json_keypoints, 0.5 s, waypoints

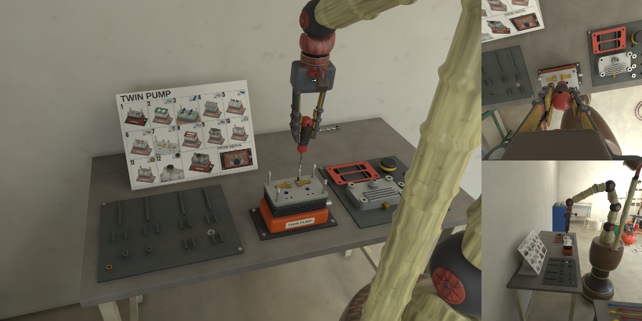R 507 132 1085, 2 1 -100, -3 -100 -1, 31. Base. Camera -275 417 1582, 80 -12 -59, -15 -99 0
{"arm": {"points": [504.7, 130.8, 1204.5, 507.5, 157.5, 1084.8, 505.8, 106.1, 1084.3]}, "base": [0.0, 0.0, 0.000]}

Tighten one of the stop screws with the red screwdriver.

{"arm": {"points": [505.9, 129.6, 1205.0, 487.8, 138.5, 1084.8, 526.2, 120.7, 1085.2]}, "base": [0.1, -0.1, 0.000]}
